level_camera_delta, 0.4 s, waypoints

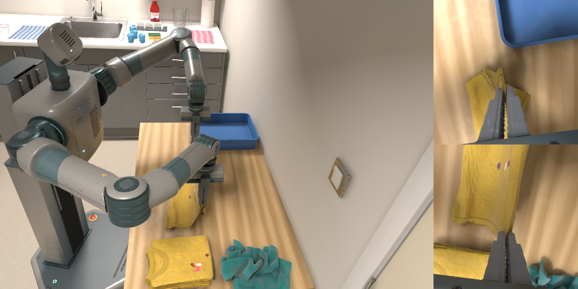R 21 886 809, 1 100 0, 99 -1 13, 3. L -29 886 1190, 0 100 0, 99 0 12, 6. Base. Camera 1798, 5 61 79, 100 -8 0

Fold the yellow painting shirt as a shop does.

R473449496500500501497 L473450496500500501498
